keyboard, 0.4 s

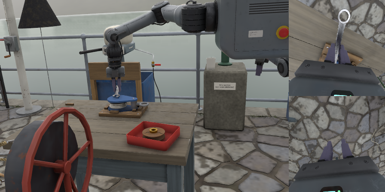R 702 438 1734, 0 98 21, 52 -18 84, 30. L -172 419 1460, 0 100 -1, 100 0 1, 16. Base. Camera 507, -2 30 95, 100 6 0

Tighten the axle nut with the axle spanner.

L> d3 f1 s9 x16
